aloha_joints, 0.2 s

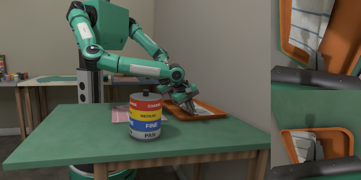R joints 48 24 -56 62 -119 56 -113, 752 -164 34, 32 35 -88, -59 -65 -48, 3. L joints 52 0 -81 69 25 -96 26, 611 -29 34, 32 35 -88, -59 -65 -47, 3. Torso joints 759. Base. Camera 954 -959 297, -54 82 -21, 83 55 1
[0.900, 0.006, -1.409, 1.204, 0.440, -1.671, 0.447, 0.02, 0.831, 0.420, -0.972, 1.089, -2.085, 0.983, -1.967, 0.03, 0.759, 0.000, 0.000, 0.000]

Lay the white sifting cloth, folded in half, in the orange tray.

[0.886, -0.011, -1.414, 1.197, 0.435, -1.671, 0.462, 0.05, 0.817, 0.442, -0.975, 1.108, -2.082, 0.989, -1.965, 0.04, 0.759, 0.000, 0.000, 0.000]
